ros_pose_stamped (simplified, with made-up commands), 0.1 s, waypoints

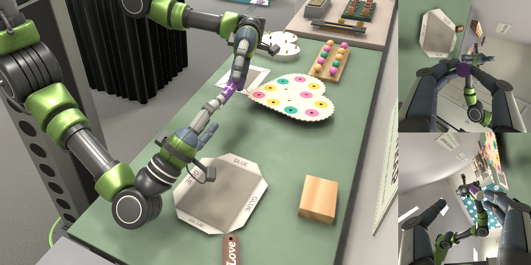R 491 -144 191, 24 97 10, -34 18 -93, 69, tips 0 -44 146, 12 43 147, -12 43 147. L 498 -10 192, 7 -92 -39, 15 -38 91, 16, tips 0 16 145, 12 -16 146, -12 -16 146. Base. Camera 673 -654 601, -30 70 -65, 93 36 -3
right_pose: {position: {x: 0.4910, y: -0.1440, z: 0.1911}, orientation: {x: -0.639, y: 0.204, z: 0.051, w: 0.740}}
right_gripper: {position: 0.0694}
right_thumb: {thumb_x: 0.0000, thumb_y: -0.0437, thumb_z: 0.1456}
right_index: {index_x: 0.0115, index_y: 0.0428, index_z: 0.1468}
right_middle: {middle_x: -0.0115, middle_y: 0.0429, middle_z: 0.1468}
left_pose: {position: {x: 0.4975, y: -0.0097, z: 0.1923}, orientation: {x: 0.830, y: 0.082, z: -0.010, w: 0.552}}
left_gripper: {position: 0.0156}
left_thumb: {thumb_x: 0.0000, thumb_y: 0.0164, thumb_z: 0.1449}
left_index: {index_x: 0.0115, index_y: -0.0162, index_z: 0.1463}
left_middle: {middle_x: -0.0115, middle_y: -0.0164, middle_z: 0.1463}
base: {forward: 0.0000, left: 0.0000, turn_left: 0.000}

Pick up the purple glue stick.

right_pose: {position: {x: 0.4946, y: -0.1264, z: 0.1924}, orientation: {x: -0.643, y: 0.203, z: 0.049, w: 0.736}}
right_gripper: {position: 0.0688}
right_thumb: {thumb_x: 0.0000, thumb_y: -0.0440, thumb_z: 0.1456}
right_index: {index_x: 0.0115, index_y: 0.0431, index_z: 0.1469}
right_middle: {middle_x: -0.0115, middle_y: 0.0425, middle_z: 0.1468}
left_pose: {position: {x: 0.5163, y: -0.0134, z: 0.2027}, orientation: {x: 0.788, y: 0.147, z: -0.038, w: 0.596}}
left_gripper: {position: 0.0013}
left_thumb: {thumb_x: 0.0000, thumb_y: 0.0017, thumb_z: 0.1394}
left_index: {index_x: 0.0115, index_y: -0.0028, index_z: 0.1414}
left_middle: {middle_x: -0.0115, middle_y: -0.0039, middle_z: 0.1410}
base: {forward: -0.0002, left: 0.0000, turn_left: 0.000}
